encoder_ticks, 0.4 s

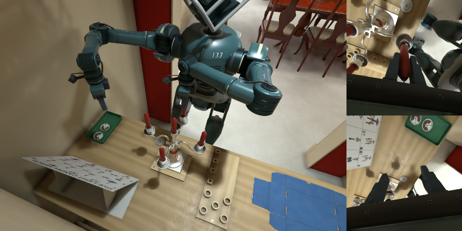R joints 110 65 -98 102 -80 98 85, 437 -339 361, 0 -1 -100, -74 -67 1, 66. L joints 104 11 -89 122 -78 87 -147, 268 -19 331, 5 1 -100, -98 -21 -5, 20. Torso joints 442. Base. Camera 840 176 961, -59 -26 -77, -41 91 1
3295,2791,934,3214,1137,3166,3019,66,3235,2168,1041,3436,1159,3041,378,20,442,0,0,2048

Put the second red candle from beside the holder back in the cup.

3295,2791,934,3214,1137,3166,3019,66,3224,2166,1026,3440,1140,3032,383,14,442,0,0,2048
